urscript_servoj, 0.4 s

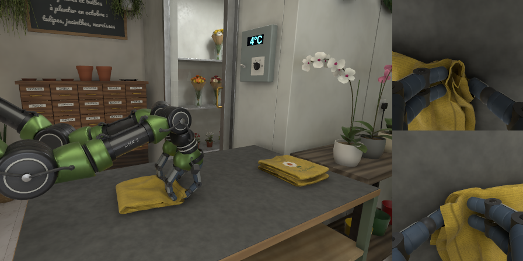R joints -15 52 56 -3 -81 -167, 734 -39 821, -23 4 -97, -97 -6 23, 21, tips 0 -19 143, 12 19 145, -12 19 145. L joints -12 48 63 -5 -84 -164, 728 82 820, -22 -7 -97, 97 6 -23, 22, tips 0 20 143, 12 -20 145, -12 -20 146. Torso joints 447. Base. Camera 571 -671 1166, 31 93 -22, 95 -32 1
servoj([-0.2617, 0.9029, 0.9852, -0.0556, -1.4180, -2.9193]) # right
rq_move(213) # right
set_thumb([0.000, -0.019, 0.143]) # right
set_index([0.012, 0.019, 0.145]) # right
set_middle([-0.012, 0.019, 0.145]) # right
servoj([-0.2033, 0.8429, 1.0966, -0.0814, -1.4698, -2.8649]) # left
rq_move(210) # left
set_thumb([0.000, 0.020, 0.143]) # left
set_index([0.012, -0.020, 0.145]) # left
set_middle([-0.012, -0.020, 0.146]) # left
set_torso([0.447])
set_base([0.000, 0.000, 0.0000])

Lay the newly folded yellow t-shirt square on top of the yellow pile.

servoj([-0.2609, 0.9079, 0.9761, -0.0512, -1.4250, -2.9191]) # right
rq_move(211) # right
set_thumb([0.000, -0.020, 0.145]) # right
set_index([0.012, 0.019, 0.146]) # right
set_middle([-0.012, 0.019, 0.146]) # right
servoj([-0.2024, 0.8498, 1.0842, -0.0776, -1.4777, -2.8651]) # left
rq_move(212) # left
set_thumb([0.000, 0.019, 0.145]) # left
set_index([0.012, -0.018, 0.146]) # left
set_middle([-0.012, -0.018, 0.146]) # left
set_base([0.000, 0.000, -0.0002])
